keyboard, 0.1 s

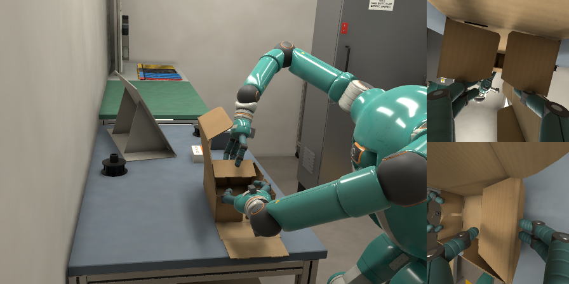R 85 481 1257, -18 83 -52, -27 47 84, 65, tips 0 -41 141, 12 42 142, -12 42 142. L 101 475 1057, -14 15 98, -98 13 -17, 59, tips 0 36 144, 12 -41 147, -12 -40 146. Base. Camera 566, 1 31 95, 100 -5 0

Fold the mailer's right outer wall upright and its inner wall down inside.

R> a1 f5 i2 e1 j1 x10 L> z3
